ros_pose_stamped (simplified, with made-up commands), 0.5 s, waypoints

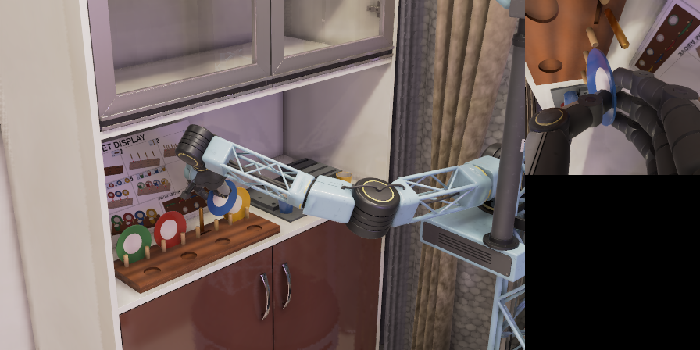R 609 620 165, 47 -51 -72, 88 30 37, 0, tips 0 -10 175, 30 7 177, 0 11 178, -30 8 177. Camera -949 1700 970, 72 -58 -37, -63 -77 -1
pose: {position: {x: 0.6091, y: 0.6201, z: 0.1654}, orientation: {x: 0.590, y: 0.714, z: -0.050, w: 0.373}}
gripper: {position: 0.0000}
thumb: {thumb_x: 0.0000, thumb_y: -0.0104, thumb_z: 0.1751}
index: {index_x: 0.0303, index_y: 0.0074, index_z: 0.1772}
middle: {middle_x: 0.0000, middle_y: 0.0106, middle_z: 0.1783}
ring: {ring_x: -0.0303, ring_y: 0.0083, ring_z: 0.1771}

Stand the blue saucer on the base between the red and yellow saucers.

pose: {position: {x: 0.6246, y: 0.6705, z: 0.1549}, orientation: {x: 0.593, y: 0.718, z: -0.047, w: 0.363}}
thumb: {thumb_x: 0.0000, thumb_y: 0.0095, thumb_z: 0.1653}
index: {index_x: 0.0303, index_y: -0.0009, index_z: 0.1739}
middle: {middle_x: 0.0000, middle_y: -0.0034, middle_z: 0.1723}
ring: {ring_x: -0.0303, ring_y: -0.0005, ring_z: 0.1733}
